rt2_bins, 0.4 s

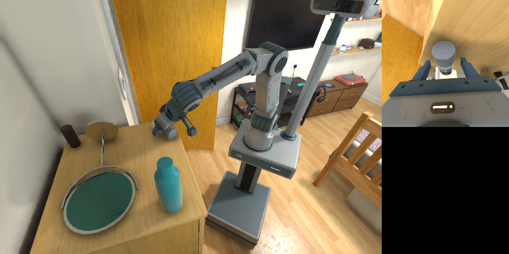R 484 -316 27, -13 -56 -82, 98 -21 -1, 76. Camera 902 44 481, -66 -38 -64, -48 88 -2

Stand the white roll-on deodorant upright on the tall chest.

0 127 126 126 128 128 128 79
